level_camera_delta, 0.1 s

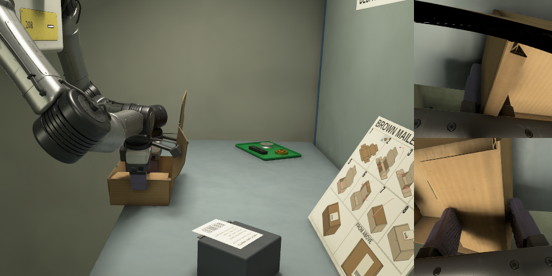R -168 361 1110, 0 95 30, 1 30 -95, 63. L -164 409 1318, 0 100 1, 0 1 -100, 9. Base. Camera 1253, 0 22 98, 100 -2 0

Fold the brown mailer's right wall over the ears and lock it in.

R499508504481500500499 L498507500500500500496 B500500500
